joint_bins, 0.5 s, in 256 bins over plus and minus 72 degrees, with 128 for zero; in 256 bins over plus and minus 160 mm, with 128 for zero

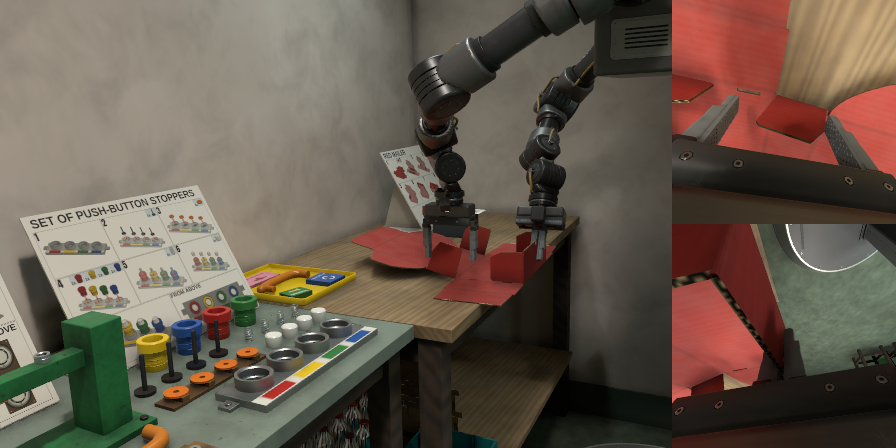R joints 48 29 -113 103 -22 -29 48, 290 -67 779, -1 47 -88, -100 -1 0, 3. L joints 61 7 -104 72 -65 -22 64, 459 70 802, 0 0 -100, 100 0 0, 100. Torso joints 889. Base. Camera -70 1464 1160, 51 -84 -18, -86 -51 -5

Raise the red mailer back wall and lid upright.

128 128 128 127 128 128 128 1 129 131 128 149 120 121 146 215 129 128 128 128
